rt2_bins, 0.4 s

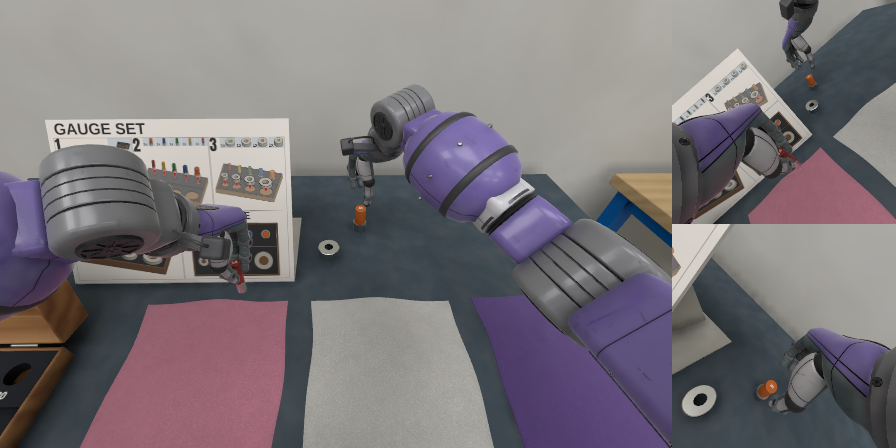R 697 -51 932, -1 -1 -100, 96 27 -1, 48, tips 15 15 124, 21 78 125, 4 78 125, -12 79 122. L 461 143 961, 0 -1 -100, -98 17 0, 5, tips 15 -35 124, 21 -57 126, 4 -54 125, -12 -50 122. Base. Head 0 41. Camera 178 1 1298, 75 0 -66, 0 -100 0

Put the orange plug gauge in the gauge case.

0 132 130 116 128 128 128 128 128 128 128 128 128 128 128 128 128 128 128 128 121 139 128 128 128 129 255 128 129 128 128 127 128 128 128 128 128 128 128 128 128 128 128 128
